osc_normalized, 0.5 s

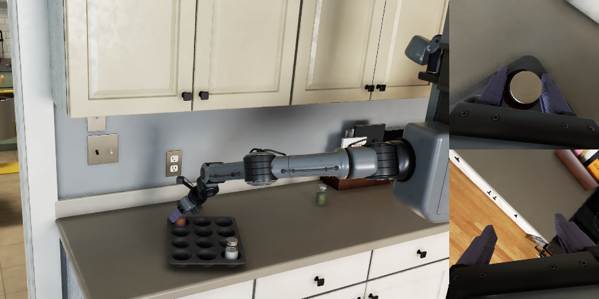R 274 -359 434, 42 33 -85, 86 -45 25, 94. L 549 709 57, 51 37 -78, 59 -81 0, 52. Base. Camera -1091 1113 887, 90 -31 -31, -31 -95 6

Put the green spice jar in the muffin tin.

[0.000, 0.000, 0.000, 0.000, 0.000, 0.000, -1.00, -0.094, -0.069, 0.146, 0.000, 0.000, 0.000, -0.99, 0.000, 0.000, 0.000]
